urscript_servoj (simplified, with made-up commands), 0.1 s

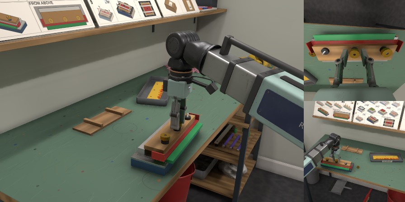R joints 18 104 55 55 0 -104 -24, 574 -175 94, 0 0 -100, -10 99 0, 37. Torso joints 495. Base. Camera 235 565 469, 47 -81 -36, -86 -51 3
servoj([0.3226, 1.8119, 0.055, 0.055, 0.0010, -1.8134, -0.4272])
rq_move(156)
set_torso([0.495])
set_base([0.000, 0.000, 0.0000])

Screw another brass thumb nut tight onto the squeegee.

servoj([0.3221, 1.8118, 0.055, 0.055, -0.0002, -1.8136, -1.0815])
